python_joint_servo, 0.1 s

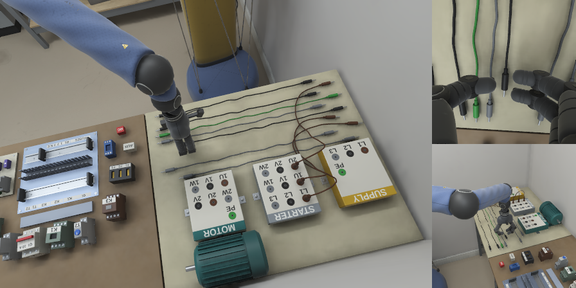R joints 89 45 -110 92 -69 -1 141, 794 -346 35, 0 1 -100, 100 -7 0, 22, tips 0 -23 159, 15 21 160, -15 22 160. Torso joints 812. Camera 1202 -291 846, -40 4 -92, 31 95 -9
arm.servo_j([1.560, 0.790, -1.926, 1.603, -1.200, -0.024, 2.455])
arm.gripper.move(0.022)
arm.move_thumb(0.000, -0.023, 0.159)
arm.move_index(0.015, 0.021, 0.160)
arm.move_middle(-0.015, 0.022, 0.160)
torso.move(0.812)

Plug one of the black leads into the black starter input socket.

arm.servo_j([1.555, 0.783, -1.927, 1.590, -1.202, -0.017, 2.451])
arm.gripper.move(0.017)
arm.move_thumb(0.000, -0.019, 0.159)
arm.move_index(0.015, 0.017, 0.161)
arm.move_middle(-0.015, 0.018, 0.160)
